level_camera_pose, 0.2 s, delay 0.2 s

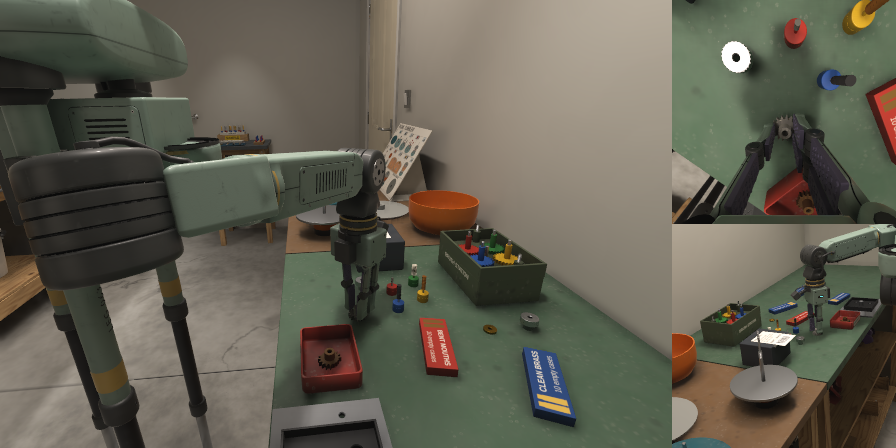R 34 353 539, 0 100 0, 78 0 -63, 23. Base. Camera 382, -1 35 94, 100 2 0
R508588385500600500578500437023 B500500500

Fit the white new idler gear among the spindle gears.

R508588385500600500578500437000
